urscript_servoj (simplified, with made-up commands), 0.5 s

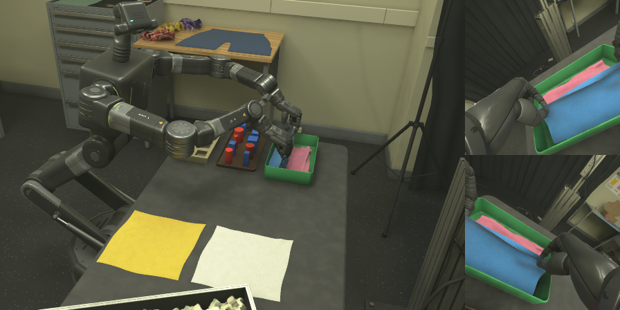R joints 90 12 -82 72 41 -66 68, 685 13 88, 14 12 -98, 99 -1 14, 0, tips 16 46 124, 15 61 125, 6 45 65, -10 42 58, -22 41 53. L joints 88 41 -78 81 54 -55 49, 693 208 88, 13 -12 -98, -99 1 -13, 0, tips 16 -39 123, 17 -53 123, 7 -45 63, -10 -43 56, -22 -42 51. Torso joints 176. Base. Camera 812 -1431 932, -19 84 -51, 97 24 4
right: servoj([1.5731, 0.2165, -1.4255, 1.2624, 0.7205, -1.1524, 1.1947])
right: rq_move(255)
right: set_thumb([0.016, 0.046, 0.124])
right: set_index([0.015, 0.061, 0.125])
right: set_middle([0.006, 0.045, 0.065])
right: set_ring([-0.010, 0.042, 0.058])
right: set_little([-0.022, 0.041, 0.053])
left: servoj([1.5298, 0.7114, -1.3546, 1.4182, 0.9357, -0.9609, 0.8503])
left: rq_move(255)
left: set_thumb([0.016, -0.039, 0.123])
left: set_index([0.017, -0.053, 0.123])
left: set_middle([0.007, -0.045, 0.063])
left: set_ring([-0.010, -0.043, 0.056])
left: set_little([-0.022, -0.042, 0.051])
set_torso([0.176])
set_base([0.000, 0.000, 0.0000])

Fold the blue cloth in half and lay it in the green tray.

right: servoj([1.5618, 0.1730, -1.4471, 1.1294, 0.7204, -1.0570, 1.1581])
right: rq_move(254)
right: set_thumb([0.016, 0.052, 0.122])
right: set_index([0.016, 0.056, 0.124])
right: set_ring([-0.010, 0.043, 0.057])
left: servoj([1.5060, 0.6539, -1.3547, 1.2975, 0.9235, -0.8867, 0.8056])
left: set_thumb([0.017, -0.048, 0.120])
left: set_index([0.018, -0.046, 0.120])
left: set_middle([0.007, -0.044, 0.063])
left: set_ring([-0.011, -0.043, 0.056])
left: set_little([-0.021, -0.042, 0.051])
set_base([0.000, 0.000, -0.0002])
